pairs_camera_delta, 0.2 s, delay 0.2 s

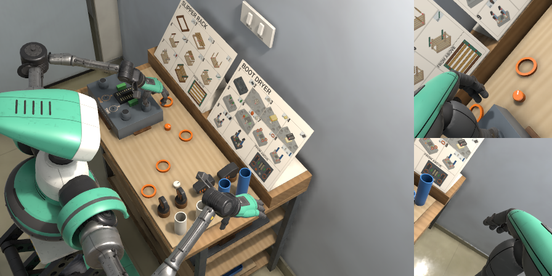R 96 235 1458, -5 63 77, 84 -39 38, 96, tips 15 -12 123, 21 106 124, 4 106 125, -13 107 122, -28 104 102. L -213 -144 2005, -7 59 81, -95 20 -23, 49, tips 15 -14 125, 24 -79 126, 7 -79 126, -10 -41 65, -21 -40 59. Base. Camera 2378, 5 -63 -77

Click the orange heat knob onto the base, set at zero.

R: position x=+0 y=+0 z=+0 | L: position x=+48 y=+58 z=+31 rotation rx=+1.1 ry=+6.3 rz=+7.8 thumb thumb_x=+0 thumb_y=+0 thumb_z=+0 index index_x=+0 index_y=+0 index_z=+0 middle middle_x=+0 middle_y=+0 middle_z=+0 ring ring_x=+0 ring_y=+1 ring_z=+0 little little_x=+0 little_y=+1 little_z=+1 | base forward=+0 left=+0 turn_left=+0.0
